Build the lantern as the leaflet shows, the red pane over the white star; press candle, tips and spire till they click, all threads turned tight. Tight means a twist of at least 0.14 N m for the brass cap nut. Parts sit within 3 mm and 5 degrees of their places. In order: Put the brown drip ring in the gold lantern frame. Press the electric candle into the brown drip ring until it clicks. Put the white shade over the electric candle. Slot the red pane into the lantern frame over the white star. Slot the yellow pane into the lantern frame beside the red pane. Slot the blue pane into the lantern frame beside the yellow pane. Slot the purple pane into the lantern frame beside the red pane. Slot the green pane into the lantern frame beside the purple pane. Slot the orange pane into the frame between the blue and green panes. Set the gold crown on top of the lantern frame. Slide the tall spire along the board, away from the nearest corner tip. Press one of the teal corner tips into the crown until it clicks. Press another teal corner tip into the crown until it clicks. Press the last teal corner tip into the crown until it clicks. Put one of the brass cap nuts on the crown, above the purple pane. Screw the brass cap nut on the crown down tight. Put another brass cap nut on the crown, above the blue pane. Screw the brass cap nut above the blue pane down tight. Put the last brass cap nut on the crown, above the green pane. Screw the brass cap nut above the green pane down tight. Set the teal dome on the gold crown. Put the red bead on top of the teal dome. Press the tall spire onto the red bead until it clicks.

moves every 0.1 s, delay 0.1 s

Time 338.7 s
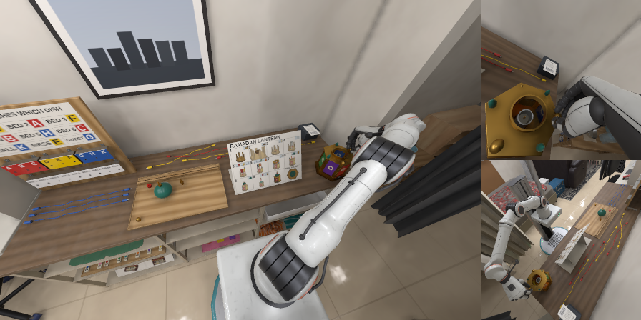C548 R662662415500600501501499600007t526554676i529586678m506579677r486559588l470558579e589578317 E485548

Rt503497500i501503499m495500500
Rt502496500i502503499m496502500
Rt498496500i505500500m498505501
Rt490496500i509494500m504510500
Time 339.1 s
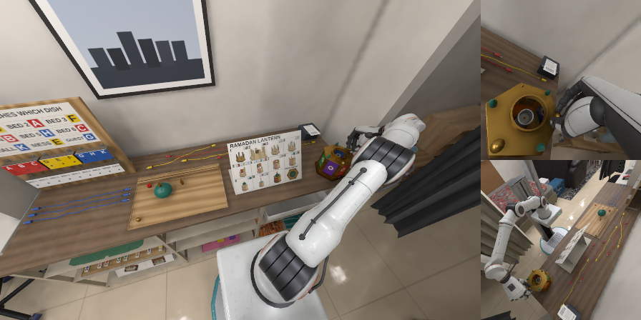C548 R662662415500600501501499600011t530552676i529590677m501577677r486559588l470558579e589578317 E485548

Rt484499500i510488500m510512500
Rt484501500i507487500m512510500
Rt492505500i502490500m508502500
Rt501512498i496492498m503494498
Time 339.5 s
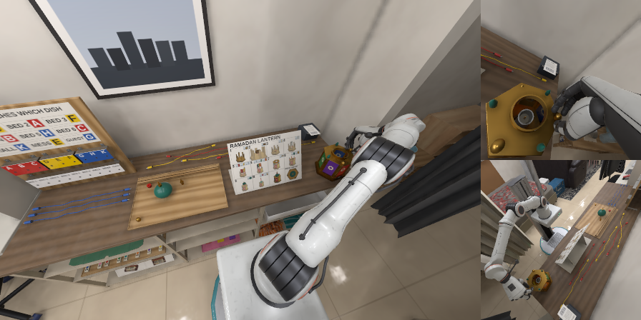C548 R662662415500600501500499600014t514549676i541579677m511590677r486559588l470558579e589578317 E485548

Rt506517496i493492497m500488497
Rt510515497i495497499m498486496
Ri497499499
Rt510514496i497499499m496487496
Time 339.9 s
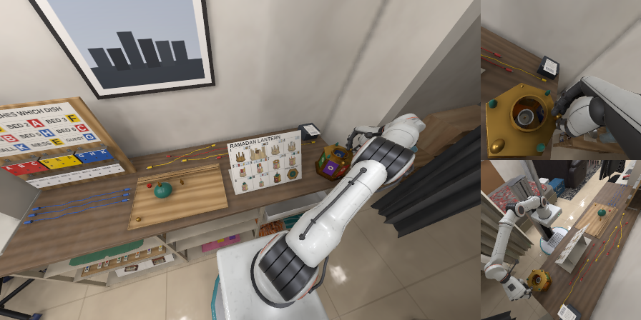C548 R662662415500600501501499600004t513555676i537573677m515588677r486559588l470558579e589578317 E485548

Rt510515495i496498498m496487495
Rt510515494i495498497m495486495
Rt510516494i495497497m495486496
Rt510517494i494496497m496485496
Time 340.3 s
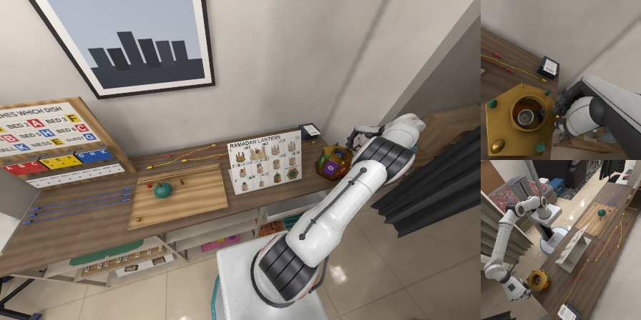C548 R662662415500600501501499600007t517554677i535579677m511586678r486559588l470558579e589578317 E485548

Ri494495497m497486496
Rt506518494m498487496
Rt503501500i497501499m498496500
Rt503498500i500502500m496499501
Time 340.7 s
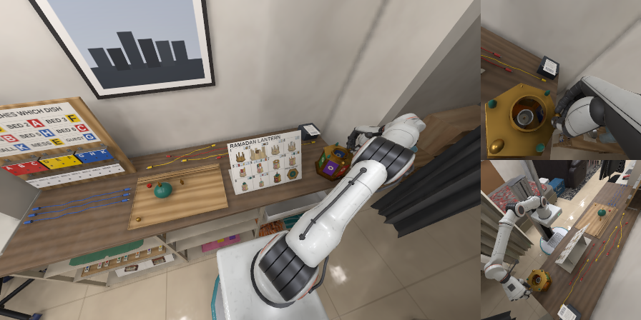C548 R662662415500600501501499600006t527554676i528586678m505578677r486559588l470558579e589578317 E485548

Rt503496500i502504500m496501501
Rt500496500i504502500m497503500
Rt493496500i507497500m502507500
Rt485498500i510490500m508511500
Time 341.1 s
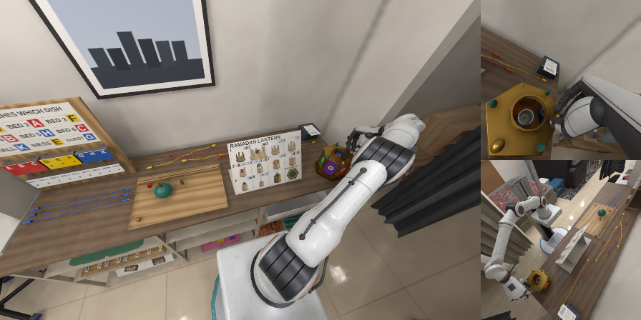C548 R662662415500600501501499600012t530551676i530590677m501579678r486559588l470558579e589578317 E485548

Rt483501500i509487500m512511500
Rt488503499i504489499m510506499
Rt497509499i498492499m505497499
Rt505515497i494492498m501490497
